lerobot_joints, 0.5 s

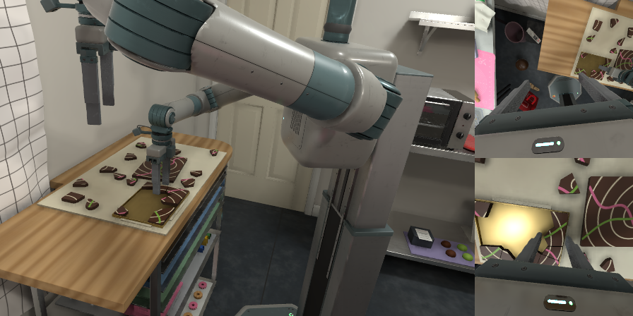R joints 46 49 -66 119 61 -94 85, 481 -254 32, 0 0 -100, -38 -93 0, 63. L joints 109 28 -88 97 108 -98 71, 586 104 413, 0 0 -100, 0 -100 0, 128. Torso joints 802. Base. Camera 421 842 634, -17 -90 -40, -99 14 10
{"right_j1.pos": 46.3, "right_j2.pos": 48.7, "right_j3.pos": -65.7, "right_j4.pos": 119.0, "right_j5.pos": 60.9, "right_j6.pos": -93.7, "right_j7.pos": 85.4, "right_grip.pos": 49, "left_j1.pos": 108.9, "left_j2.pos": 27.6, "left_j3.pos": -88.3, "left_j4.pos": 97.1, "left_j5.pos": 108.0, "left_j6.pos": -98.1, "left_j7.pos": 71.1, "left_grip.pos": 100, "t1.pos": 801.5, "forward.pos": 0.0, "left.pos": 0.0, "turn_left.pos": 0.0}

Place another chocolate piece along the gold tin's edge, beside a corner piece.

{"right_j1.pos": 47.6, "right_j2.pos": 50.9, "right_j3.pos": -64.3, "right_j4.pos": 120.9, "right_j5.pos": 63.6, "right_j6.pos": -94.9, "right_j7.pos": 84.5, "right_grip.pos": 49, "left_j1.pos": 109.0, "left_j2.pos": 27.6, "left_j3.pos": -88.3, "left_j4.pos": 97.1, "left_j5.pos": 108.0, "left_j6.pos": -98.1, "left_j7.pos": 71.2, "left_grip.pos": 100, "t1.pos": 801.6, "forward.pos": 0.0, "left.pos": 0.0, "turn_left.pos": 0.0}
